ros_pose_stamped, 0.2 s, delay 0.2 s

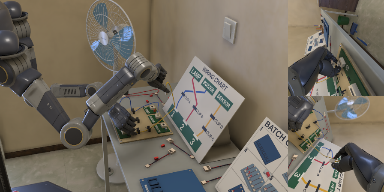R 614 -229 245, 71 -1 -71, 1 100 0, 3, tips 14 34 125, 16 59 126, 6 44 65, -10 42 58, -21 41 52. L 508 -161 23, 71 -2 -70, 3 100 0, 3, tips 16 -33 124, 16 -59 126, 6 -45 65, -10 -42 58, -22 -41 52. Base. Camera 210 -1248 814, 26 84 -48, 96 -30 1
right_pose: {position: {x: 0.6144, y: -0.2291, z: 0.2450}, orientation: {x: 0.006, y: 0.924, z: -0.003, w: 0.383}}
right_gripper: {position: 0.0030}
right_thumb: {thumb_x: 0.0140, thumb_y: 0.0335, thumb_z: 0.1249}
right_index: {index_x: 0.0156, index_y: 0.0589, index_z: 0.1258}
right_middle: {middle_x: 0.0061, middle_y: 0.0441, middle_z: 0.0649}
right_ring: {ring_x: -0.0096, ring_y: 0.0420, ring_z: 0.0581}
right_little: {little_x: -0.0212, little_y: 0.0408, little_z: 0.0522}
left_pose: {position: {x: 0.5077, y: -0.1605, z: 0.0233}, orientation: {x: 0.015, y: 0.923, z: -0.007, w: 0.385}}
left_gripper: {position: 0.0035}
left_thumb: {thumb_x: 0.0157, thumb_y: -0.0333, thumb_z: 0.1239}
left_index: {index_x: 0.0163, index_y: -0.0589, index_z: 0.1260}
left_middle: {middle_x: 0.0064, middle_y: -0.0446, middle_z: 0.0650}
left_ring: {ring_x: -0.0101, ring_y: -0.0421, ring_z: 0.0582}
left_little: {little_x: -0.0221, little_y: -0.0411, little_z: 0.0522}
base: {forward: 0.0000, left: 0.0000, turn_left: 0.000}

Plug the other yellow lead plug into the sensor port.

right_pose: {position: {x: 0.6150, y: -0.2273, z: 0.2381}, orientation: {x: 0.006, y: 0.924, z: -0.003, w: 0.383}}
right_gripper: {position: 0.0000}
right_thumb: {thumb_x: 0.0147, thumb_y: 0.0420, thumb_z: 0.1228}
right_index: {index_x: 0.0169, index_y: 0.0507, index_z: 0.1233}
right_middle: {middle_x: 0.0060, middle_y: 0.0441, middle_z: 0.0651}
right_ring: {ring_x: -0.0097, ring_y: 0.0421, ring_z: 0.0582}
right_little: {little_x: -0.0215, little_y: 0.0414, little_z: 0.0514}
left_pose: {position: {x: 0.5040, y: -0.1635, z: 0.0271}, orientation: {x: 0.011, y: 0.933, z: -0.006, w: 0.359}}
left_gripper: {position: 0.0000}
left_thumb: {thumb_x: 0.0163, thumb_y: -0.0402, thumb_z: 0.1219}
left_index: {index_x: 0.0172, index_y: -0.0514, index_z: 0.1238}
left_middle: {middle_x: 0.0064, middle_y: -0.0446, middle_z: 0.0652}
left_ring: {ring_x: -0.0102, ring_y: -0.0421, ring_z: 0.0583}
left_little: {little_x: -0.0218, little_y: -0.0411, little_z: 0.0522}
base: {forward: 0.0000, left: -0.0001, turn_left: 0.000}
